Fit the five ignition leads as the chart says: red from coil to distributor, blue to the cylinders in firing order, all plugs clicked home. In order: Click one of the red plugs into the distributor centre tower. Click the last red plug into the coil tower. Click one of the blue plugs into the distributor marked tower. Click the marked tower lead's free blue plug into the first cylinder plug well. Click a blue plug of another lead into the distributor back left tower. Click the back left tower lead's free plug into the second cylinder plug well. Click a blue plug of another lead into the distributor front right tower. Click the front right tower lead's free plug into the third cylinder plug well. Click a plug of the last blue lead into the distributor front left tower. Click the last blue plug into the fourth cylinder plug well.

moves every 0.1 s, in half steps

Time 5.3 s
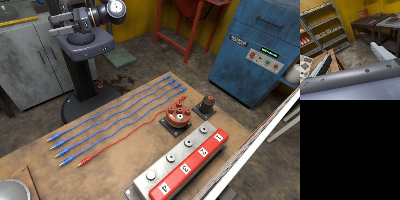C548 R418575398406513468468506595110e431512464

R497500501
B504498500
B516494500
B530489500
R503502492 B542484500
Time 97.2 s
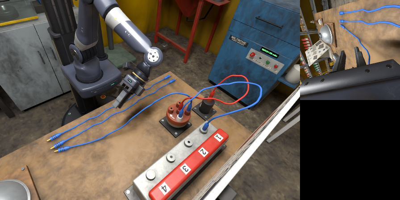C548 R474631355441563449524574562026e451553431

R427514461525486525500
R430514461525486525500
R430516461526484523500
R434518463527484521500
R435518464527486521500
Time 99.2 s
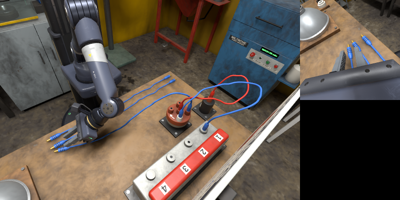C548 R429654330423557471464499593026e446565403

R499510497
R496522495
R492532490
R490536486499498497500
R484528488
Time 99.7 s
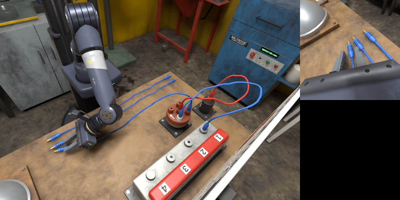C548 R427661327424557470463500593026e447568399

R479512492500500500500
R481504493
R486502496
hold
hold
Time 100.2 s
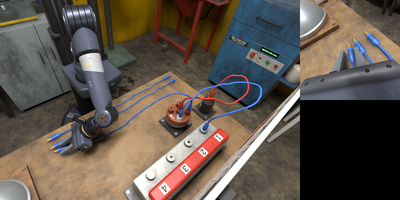C548 R424663325424557470464500593026e445569397

hold
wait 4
R499500502
hold
R499500502500500500474
hold
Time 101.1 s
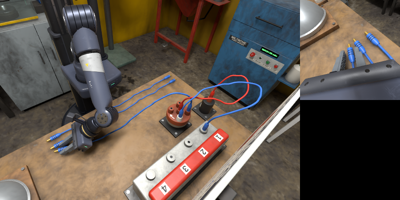C548 R424663326423557470463500593021e445569397

hold
hold
hold
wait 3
R502478501498500499500
R504460500497498498500
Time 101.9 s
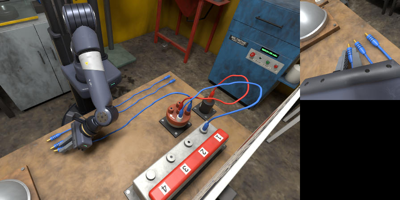C548 R424660326424557470463501593014e445568398

R509452501491496492500
R515450502482496487500
R524450503478494482500
R532454501476492478500
R540456499474492474500
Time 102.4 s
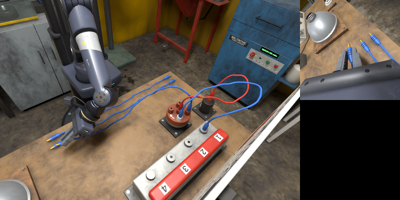C548 R431647326435561455460523589014e441559410

R547458501476492471500
R556462502479492470500
R560464502481494469500
R566468501484494469500
R570470501486494465500
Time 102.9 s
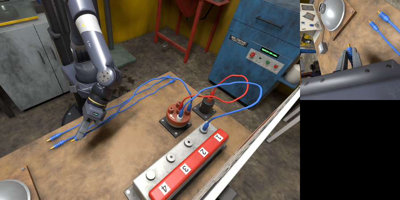C548 R447637326458567439465550579014e438552422

R573472501487494464500
R577472501489494465500
R579476502492496464500
R582478502495496464500
R583478500498496461500
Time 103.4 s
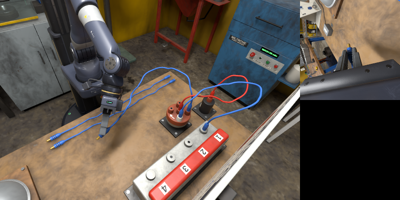C548 R469631326484572432482566573014e438550428

R583480500502496463500
R584480501503496464500
R584484501505496463500
R587486500509498463500
R584486501511498464500
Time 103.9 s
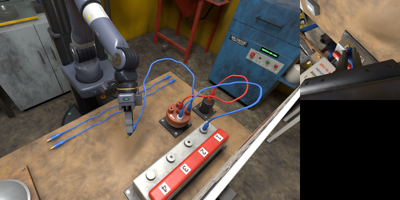C548 R493626326512576436503564577014e440550428

R583488500514498466500
R583490500517498466500
R583494500519498467500
R577494501519498470500
R574494502524498470500
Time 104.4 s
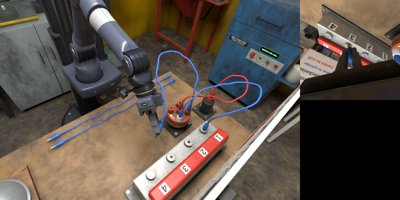C548 R516624326536578449519547586014e446554422

R571498500527500472500
R568500498529500476500
R565502498530498479500
R558504498531498481500
R552508497532500482500
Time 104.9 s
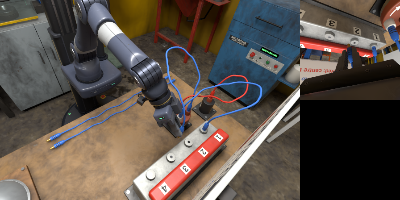C548 R534625325553580472526516595014e453563410

R544512497527500486500
R538514496521500492500
R531514496514500497500
R524516496507500497500
R513508499
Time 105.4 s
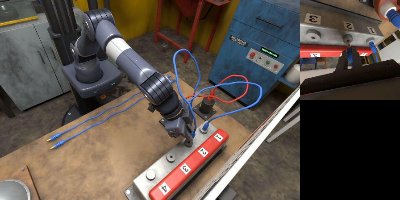C548 R543630324557580484526500596014e460573401

hold
hold
hold
hold
hold
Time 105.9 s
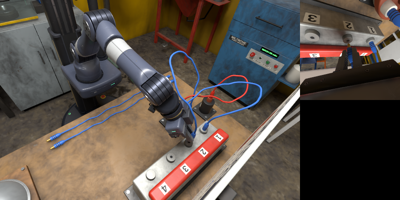C548 R543629324557580484526500596014e460574401

hold
R497500501
R496502502
R496504502
R496506502
R496510502
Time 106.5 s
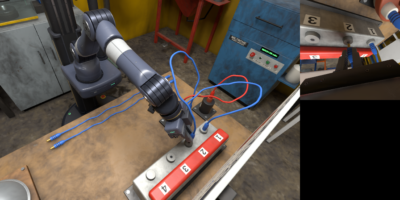C548 R543631324557580484526500596014e460573401

R497510501
R498508499
R497510501
R497510501
R498514499
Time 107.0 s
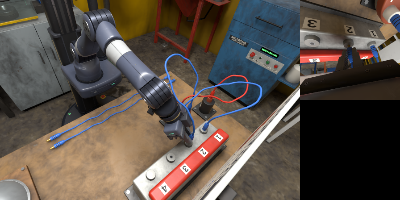C548 R543633324558580484526500597014e460574401

R498514499
R498516499
R498516499
R498518499
R498522499
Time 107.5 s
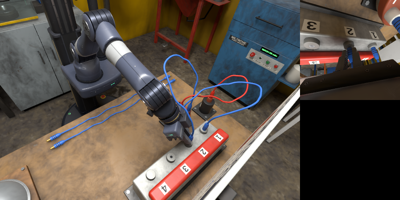C548 R543635324559579484526500597014e460574401

R498526499501502503500
R498530499
R498528499
R498532499
R500500500502500501500
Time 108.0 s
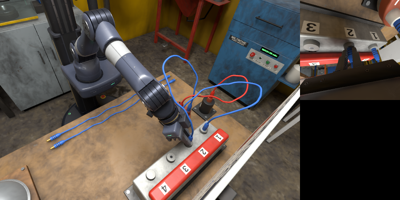C548 R543636324559579483527501596014e460573401

hold
R498500499501500503500
hold
hold
hold
R498502499500500500514
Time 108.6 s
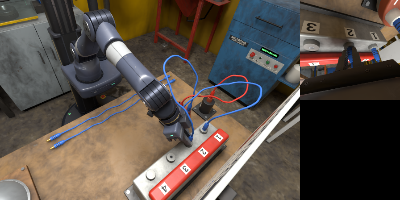C548 R543636324558580484526500596014e460574401

hold
hold
hold
hold
hold
R485492505
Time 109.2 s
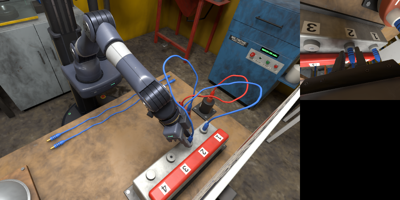C548 R543636324558580484526500596028e460574401

R472486511
R464482515500502500500
R463486517502502501500
R466486521506504499500
R467488526508506495500
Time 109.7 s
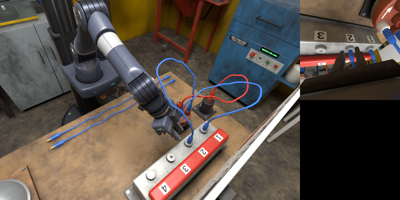C548 R534633329558580484529497596028e454567405

R466488531514512492500
R467488534522518491500
R469490537526520488500
R473492542527520486500
R477494544529520488500
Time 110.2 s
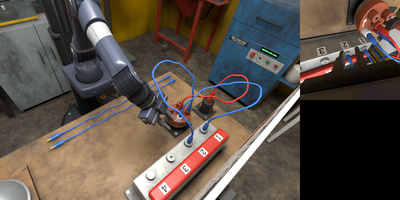C548 R526631339565576491543473586028e447559412

R478494546530520490500
R481496549530520490500
R486496553531518491500
R489496555530518493500
R491498556530518493500
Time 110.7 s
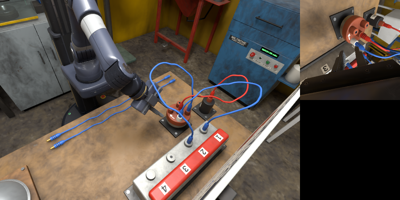C548 R522630353570571499554447565028e442554419

R494500558532516494500
R499500558534516495500
R499502561534516495500
R501502562534516498500
R504502561533516500500
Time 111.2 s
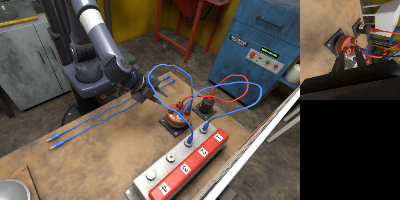C548 R522631369574567510560429536028e439551425

R505504560533514500500
R507506561535514501500
R508506562534514502500
R510506563533514504500
R511506561533514504500
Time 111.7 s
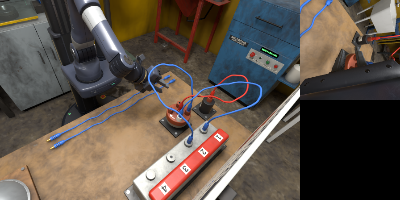C548 R525633386575564520564424503028e439549430

R512508560535514505500
R512510560533512507500
R513510558533512507500
R514510556532512509500
R514512556533512511500
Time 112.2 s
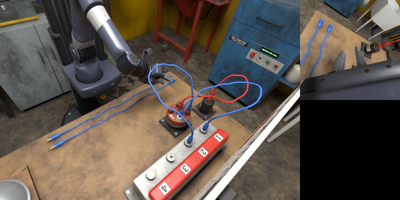C548 R529636402573561530568433471028e440549433

R513512555533512511500
R514514553533512511500
R514516549532512513500
R515518547532512513500
R513520546531512515500
